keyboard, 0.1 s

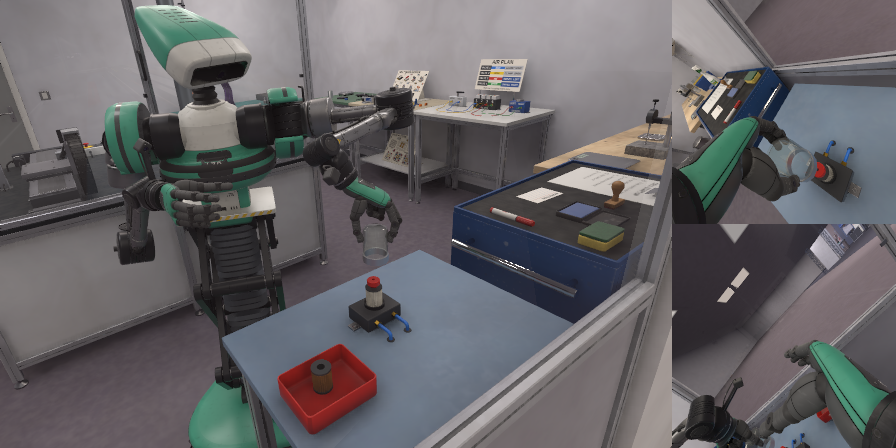R -244 258 751, 100 4 4, 4 -8 -100, 96, tips 15 -12 123, 21 106 124, 4 106 125, -13 107 122, -28 104 102. L 56 403 815, -1 100 -1, -100 -1 -2, 48, tips 15 -16 124, 24 -80 125, 6 -78 125, -10 -42 56, -22 -42 51. Base. Camera 611, -3 41 91, 100 7 0

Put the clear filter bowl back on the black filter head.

L> a2 f9 s2 q7 x15
